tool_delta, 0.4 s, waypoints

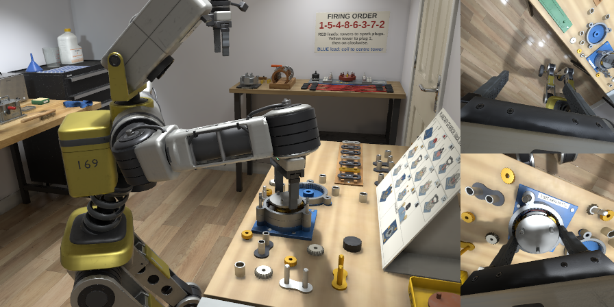R 130 465 929, 0 100 -1, -27 1 96, 83. L -33 137 1342, 0 100 0, 24 0 -97, 110. Base. Camera 1366, -1 35 94, 100 3 0

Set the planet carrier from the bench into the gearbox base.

R503498499499499512490 L500500500 B500500500
